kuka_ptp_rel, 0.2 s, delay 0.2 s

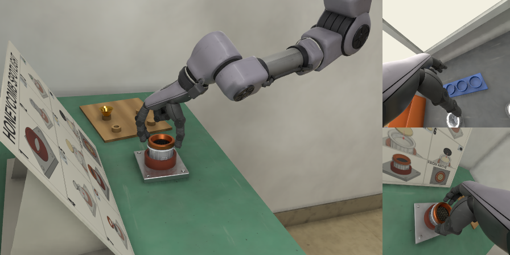R joints -24 6 106 -27 -63 65, 311 -381 72, 0 0 -100, 61 -79 0, 63, tips 15 7 125, 24 85 126, 5 85 125, -12 42 59, -27 39 54. L joints 24 24 90 24 -76 0, 593 425 256, 0 0 -100, -100 0 0, 96, tips 15 12 123, 26 -105 124, 5 -106 125, -16 -106 122, -40 -102 103. Torso joints 588. Base. Camera 656 225 437, -52 -74 -43, -83 55 6

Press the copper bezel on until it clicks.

R: PTP_REL {A1 -0.03, A2 0.01, A3 0.20, A4 0.05, A5 -0.16, A6 -0.08}
R: GRIP(62.6)
R: SET_ring({ring_x 0.1, ring_y -0.6, ring_z 1.3})
